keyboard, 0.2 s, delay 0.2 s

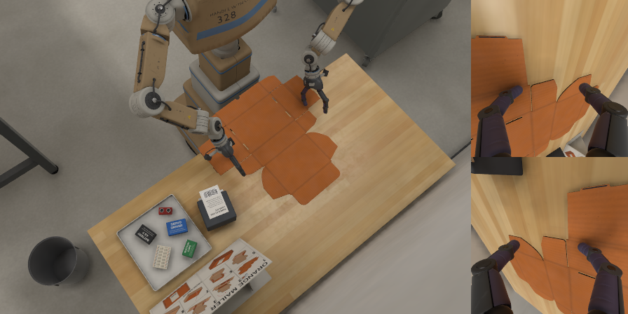R 46 1568 548, 44 84 -33, -38 51 77, 94, tips 0 -56 146, 0 54 146. L 376 1569 813, 20 84 -51, 63 -51 -58, 91, tips 0 56 146, 0 -52 147. Base. Camera 1613, 2 94 35, 100 -3 0

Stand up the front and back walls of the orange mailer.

R> d12 w17 e1 z15 L> d18 r1 w10 e1 z7 index 0 -2 0
